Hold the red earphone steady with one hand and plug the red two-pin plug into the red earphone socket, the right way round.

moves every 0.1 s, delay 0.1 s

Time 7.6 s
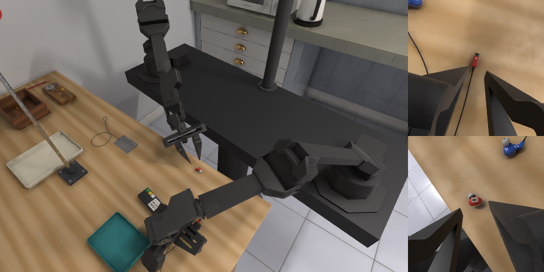C547 R489666372532582452410510457031 L490669319531587539576502435020

R508506484497498501500 L500500507
R508502486 L499496503499501503500
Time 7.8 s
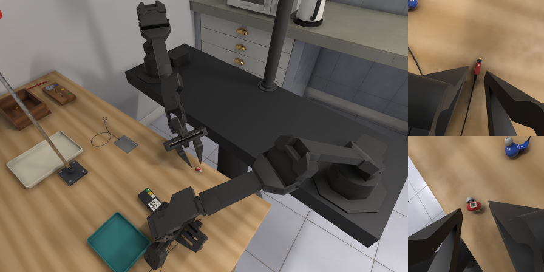C547 R489669370532582452411509456031 L491672321532587539575502434020

R507498488 L499495501
R506495490 L499496501
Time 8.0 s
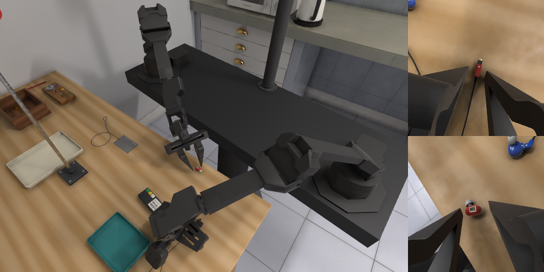C547 R490671369532582452411508455031 L491672321530587538575503434020

hold
hold
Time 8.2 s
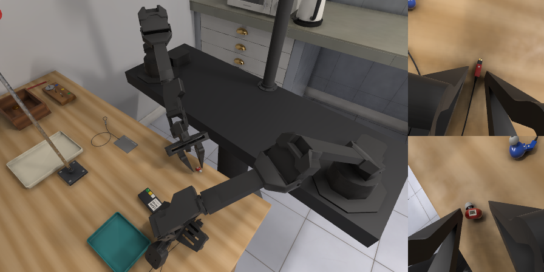C547 R490672368532582452411508455031 L491672321530587538575503434020

hold
R504493498499500499500 L502496502500501500500
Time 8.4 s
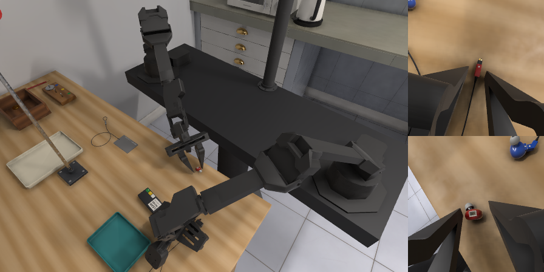C547 R491672368532582452411508455031 L491672321530587538575503434020

R504495501500500499496 L505496503501501498496
L505497503
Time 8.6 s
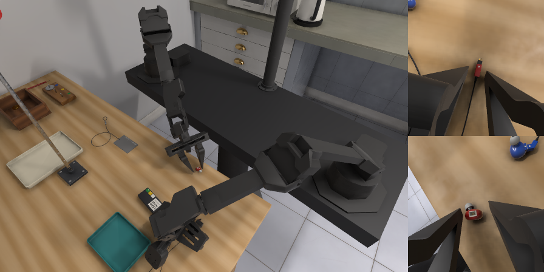C547 R491672368532582452411508455031 L491672321530587538575503434020

R503495501500499500496 L504498503501501498496
R503494500 L503498502500501499496
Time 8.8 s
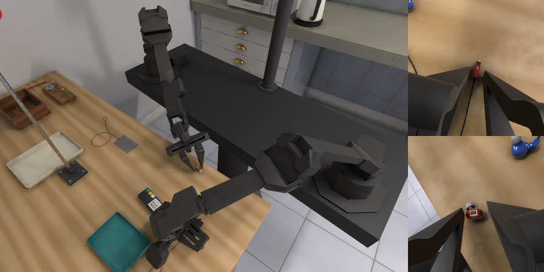C547 R491672368532582452411508455024 L491672322531587539575503434014

R502492500500500500496 L502498502500501499496
R503491499499500499500 L502498502500501499497
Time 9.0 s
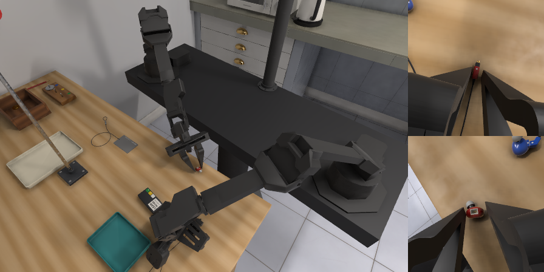C547 R491672369532583453411508454020 L492672322531587539575503434011

R503491498499500499496 L502498501500501499497
L502498501
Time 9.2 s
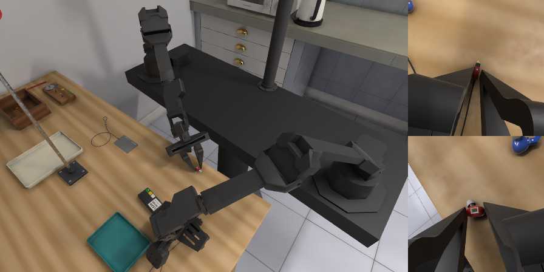C547 R491673369532583454411509455019 L492672322531586539575503434006

L501498501500501499497
hold
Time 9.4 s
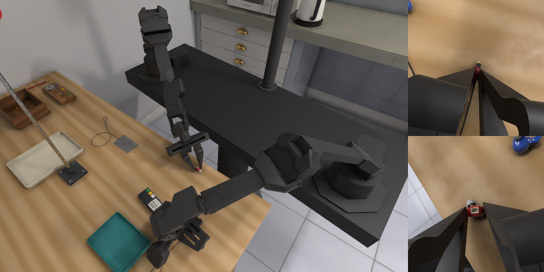C547 R491673369532583454411509455018 L492672322532586539575502433006

R503490497498500499496
L499498501499501501506
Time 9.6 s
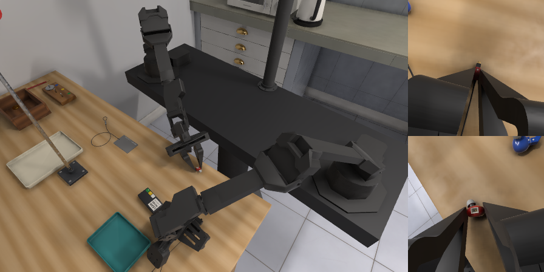C547 R491673369532583454411509455018 L492672322533586539574502433005

hold
hold
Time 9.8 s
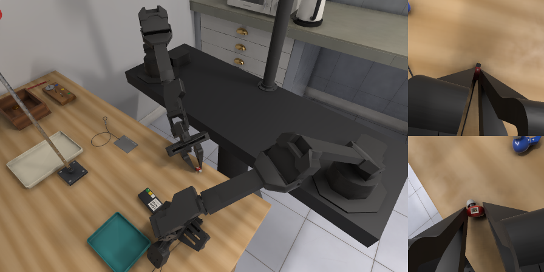C547 R491673369532583454411509455018 L492672322533586539574502433005

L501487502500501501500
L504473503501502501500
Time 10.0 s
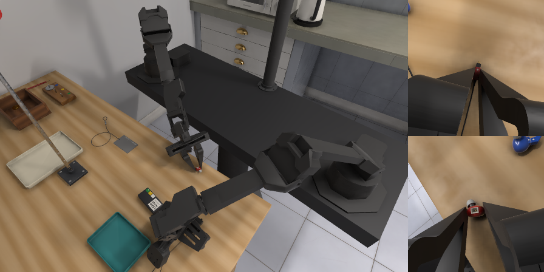C547 R491673369532583454411509455018 L492672322533586539574502433006

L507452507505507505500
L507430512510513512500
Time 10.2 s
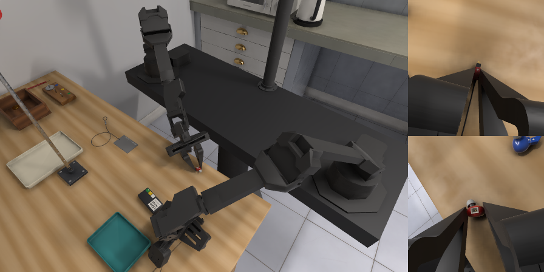C547 R491673369532583454411509455018 L494672322535585540574502432006

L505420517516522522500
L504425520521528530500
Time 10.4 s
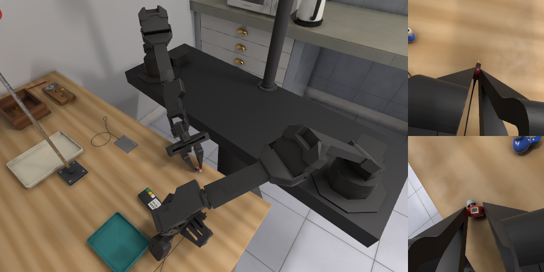C547 R491673369532583454411509455018 L495663325533584542567510427006

L504440523524532535500
L502453524524533539500
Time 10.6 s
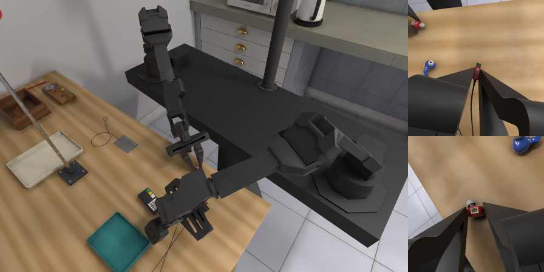C547 R491673369532583454411509455018 L496653328529583548550530419006

L500465525523532541500
L499472526522531543500
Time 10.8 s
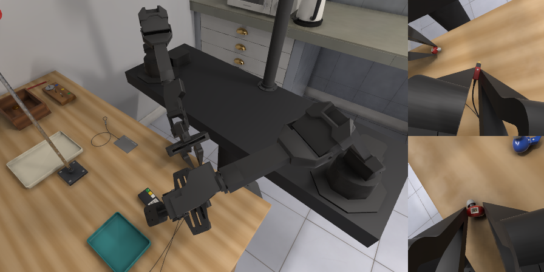C547 R491673369532583454411509455018 L497648332522581555526550417006

L498479527520530545500
L497483527518528547500
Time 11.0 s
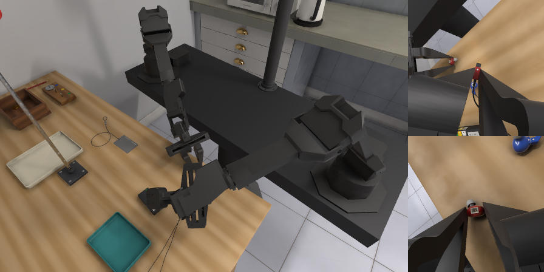C547 R491673369532583454411509455018 L497646336515577562497563422006

L496488528515526549500
L496492529512524550500
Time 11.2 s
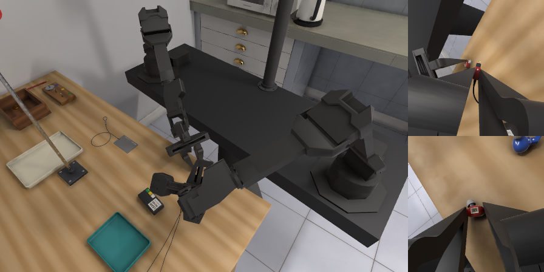C547 R491673369532583454411509455018 L497646341507573568468566432006

L495496531509523551500
L494500534506521550500
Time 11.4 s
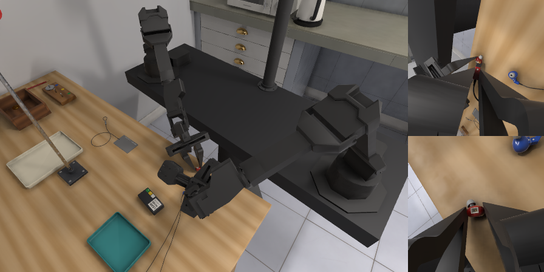C547 R491673369532583454411509455018 L497647345498568573441558444006

L492507539503519548500
L491514543501517545500
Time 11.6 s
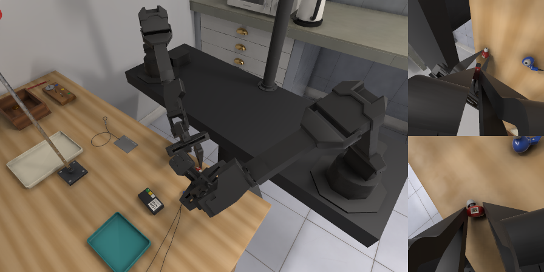C547 R491673369532583454411509455018 L496649350490564576421541455006

L491520541499512536500
L491523535498507526500
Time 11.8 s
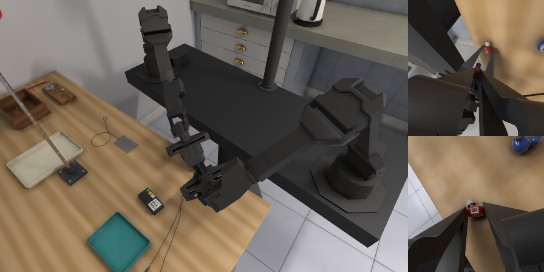C547 R491673369532583454411509455018 L495654357482560578409520464006

L492522526498503514500
L494521517
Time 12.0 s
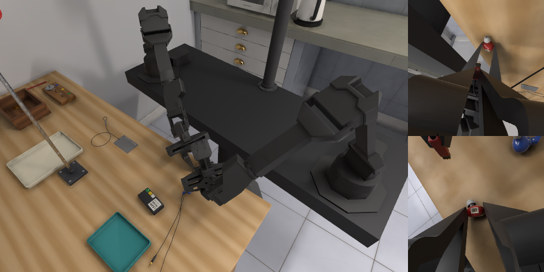C547 R491673369532583454411509455018 L494657362477559578405506468006

L496513510
hold
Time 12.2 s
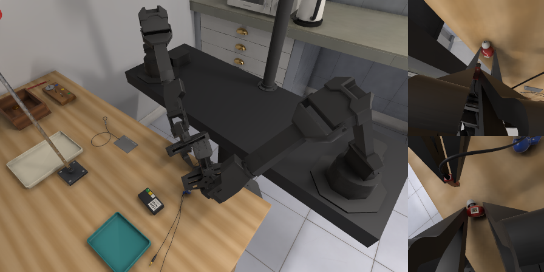C547 R491673369532583454411509455018 L493661365477559577405503469006

hold
hold
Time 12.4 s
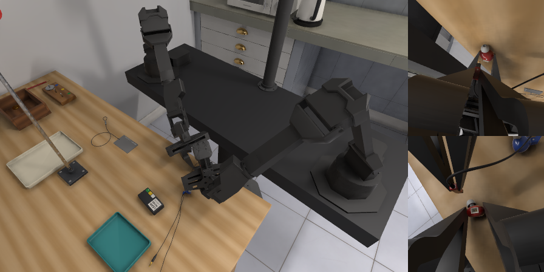C547 R491673369532583454411509455018 L493662365476559577405503469006

L496497503501498503500
L493497504503497504500
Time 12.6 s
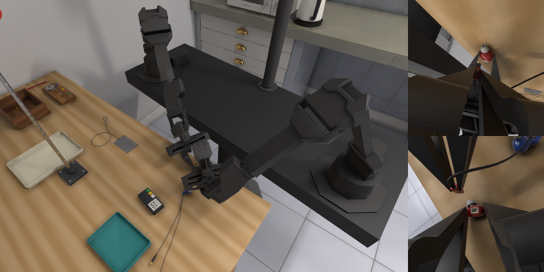C547 R491673369532583454411509455018 L493662365476559577405503468006

L490498505504496506500
L489499506505495506500
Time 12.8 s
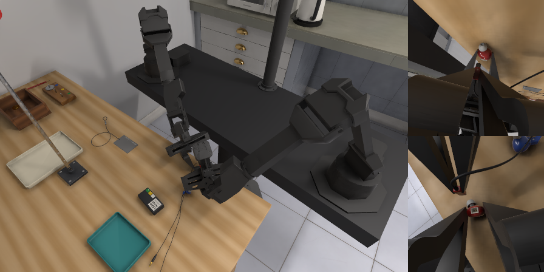C547 R491673369532583454411509455018 L492662366474557578406501467006

L490499506504495505500
L492498506503496503500
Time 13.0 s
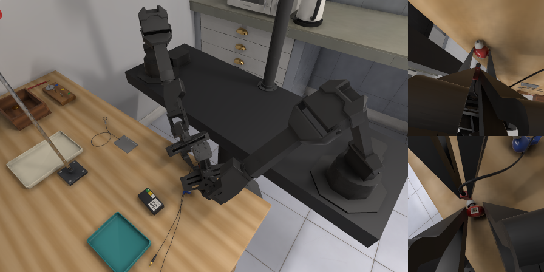C547 R491673369532583454411509455018 L490663366470554578406499465006

L495497504502497502500
L497497503
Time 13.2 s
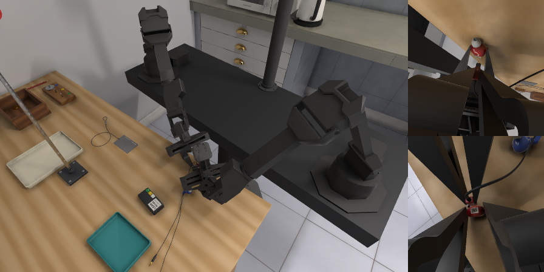C547 R491673369532583454411509455018 L489663367468553579407499463006

hold
hold
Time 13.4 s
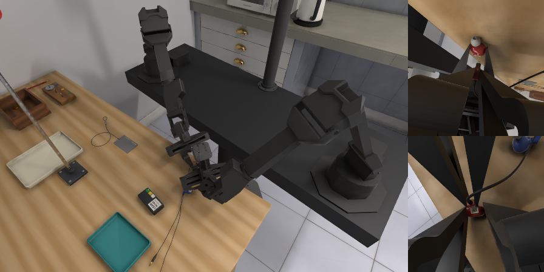C547 R491673369532583454411509455018 L489663367467552579407498462006

L500497502500500501500
L501497503499501501500
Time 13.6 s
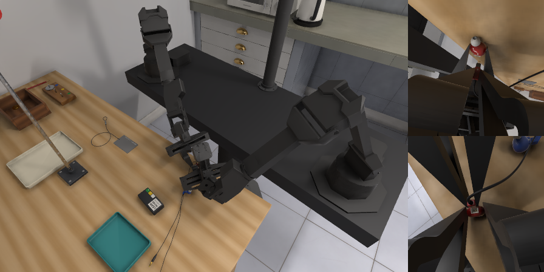C547 R491673369532583454411509455018 L489663367467552579408498462006

L501497504499502501500
hold
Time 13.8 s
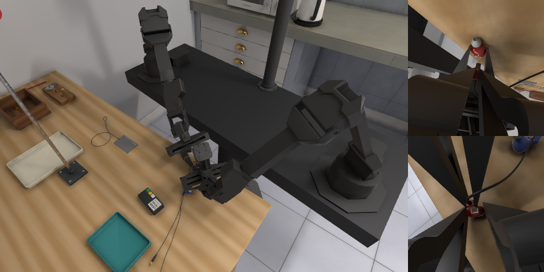C547 R491673369532583454411509455018 L489663368467553578407498462006

L499498503498501500500
L498500501497500500500
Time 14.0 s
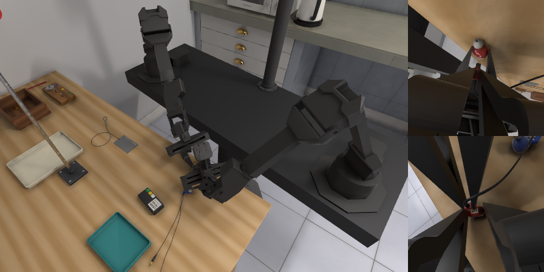C547 R491673369532583454411509455018 L490664368468553579407498463006

L498501500496500500500
L497501500496500501500
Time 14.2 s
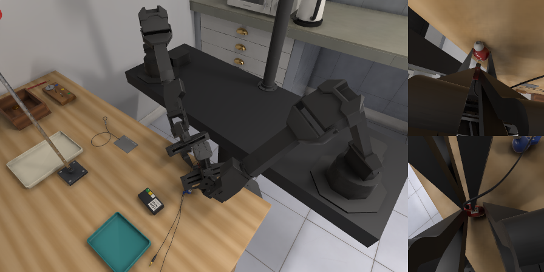C547 R491673369532583454411509455018 L490664368468554578407499463006

hold
hold
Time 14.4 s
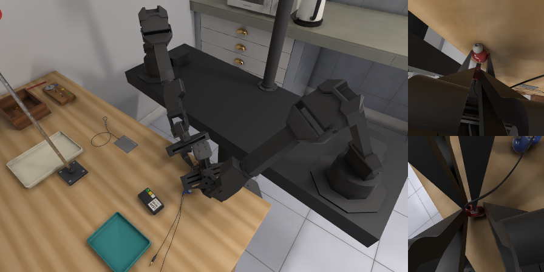C547 R491673369532583454411509455018 L490665368469556577407499463006

L498498500498500501500
hold
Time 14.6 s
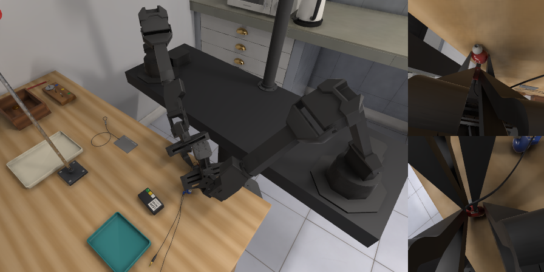C547 R491673369532583454411509455018 L490665368469556577407498463006

L498497500499500501490
L498498500
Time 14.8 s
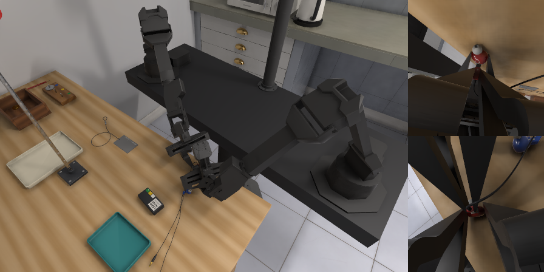C547 R491673369532583454411509455018 L490665368469556577407499463006

L499500500
L499502501499501500500
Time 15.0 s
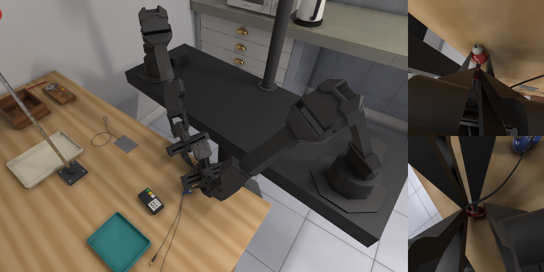C547 R491673369532583454411509455018 L490665368469556577407499463005

L500505501
L501508497498501499500
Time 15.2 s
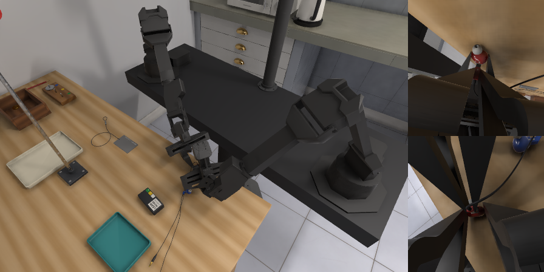C547 R491673369532583454411509455018 L490665368469556577407498463005

L502510494497500499500
L503509496498499498500
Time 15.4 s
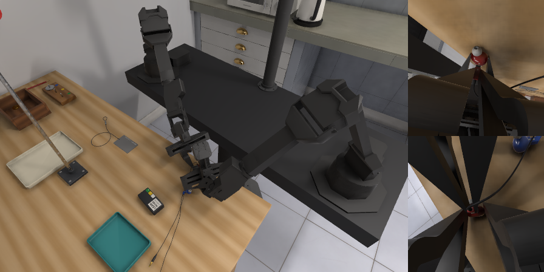C547 R491673369532583454411509455018 L490666368469556577407499463005

L503508499498499498500
L504510497497501499500
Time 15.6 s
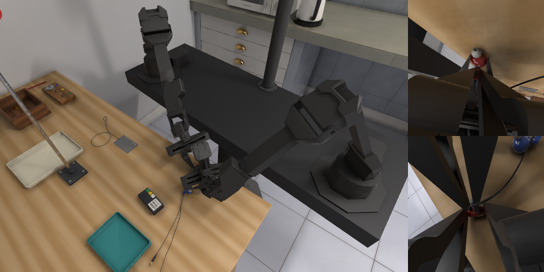C547 R491673369532583454411509455018 L490666368469556576407499463005

L505511493496504500500
L505511494
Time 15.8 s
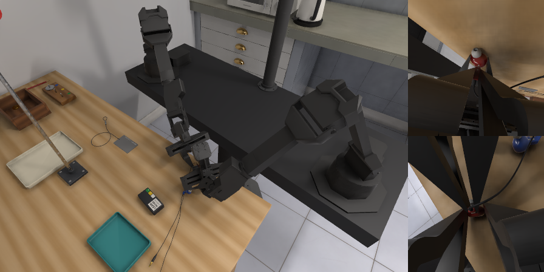C547 R491673369532583454411509455018 L490666368469557576407499463005

L505510495497502499500
L505510496
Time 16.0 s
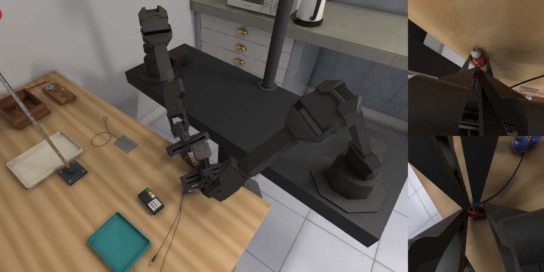C547 R491673369532583454411509455018 L490666368470557576407498464005

L505510496497500498500
hold
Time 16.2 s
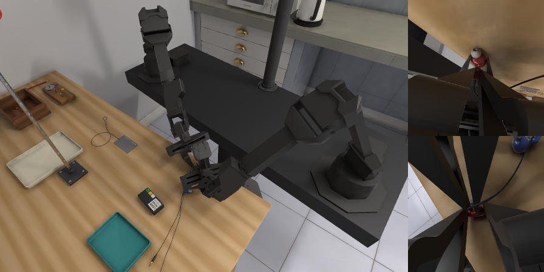C547 R491673369532583454411509455018 L490666368470557576407498464005

hold
L501500497498500500500
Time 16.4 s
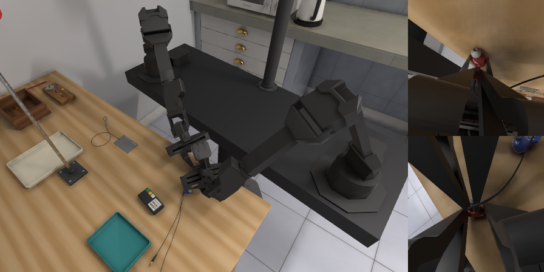C547 R491673369532583454411509455018 L490666368469557576407498464005

L498492499499500502500
L497489499500500503500
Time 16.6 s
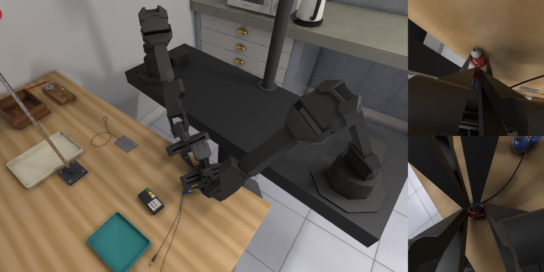C547 R491673369532583454411509455018 L490666368469557576407498464005

L496489500
hold
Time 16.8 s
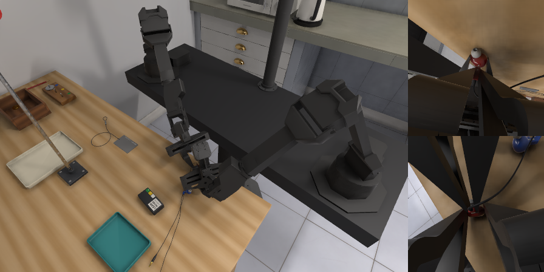C547 R491673369532583454411509455018 L490666368469557576407499464005

hold
hold
